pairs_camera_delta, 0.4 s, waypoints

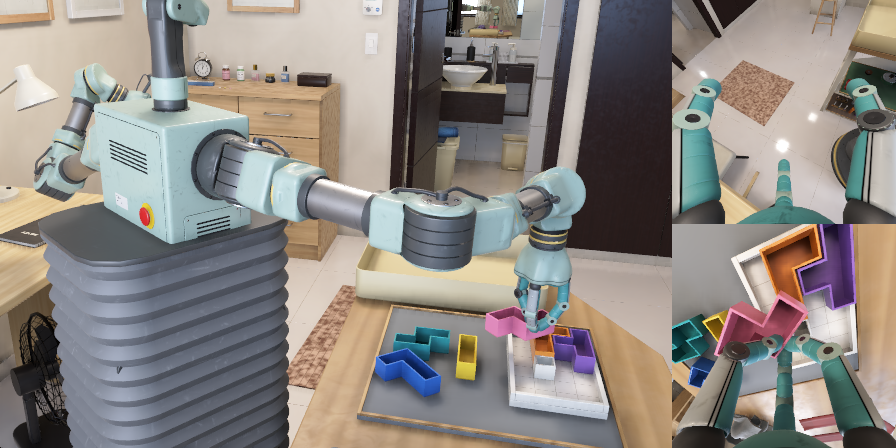R 346 172 1139, -1 93 37, 46 33 -82, 0, tips 0 -9 146, 6 5 145, -6 5 145. L -452 -265 1818, 78 46 44, 51 -5 -86, 142, tips 0 82 147, 71 -41 147, -71 -41 147. Base. Camera 655, 2 -94 -34

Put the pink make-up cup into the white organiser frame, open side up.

R: position x=+30 y=+37 z=-88 rotation rx=+0.8 ry=+30.5 rz=+12.1 grip=+2 thumb thumb_x=+0 thumb_y=+15 thumb_z=-8 index index_x=-15 index_y=-10 index_z=-11 middle middle_x=+15 middle_y=-10 middle_z=-12 | L: position x=+0 y=+0 z=+0 | base forward=+0 left=+0 turn_left=+0.0
